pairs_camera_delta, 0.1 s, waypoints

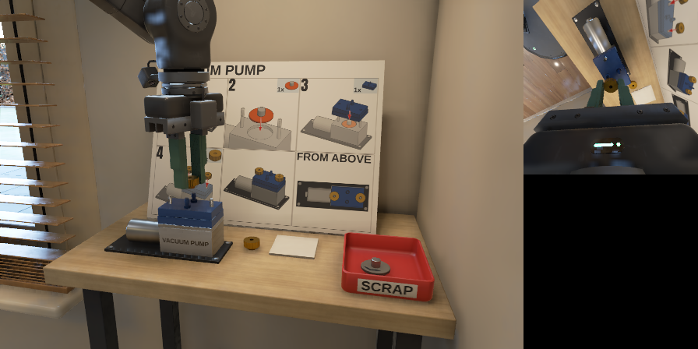R -106 5 574, 1 97 26, 59 -21 78, 25. Camera 273, 0 -97 -26

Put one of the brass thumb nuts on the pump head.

position x=-31 y=-1 z=+15 rotation rx=-0.3 ry=-35.3 rz=-9.3 grip=-25
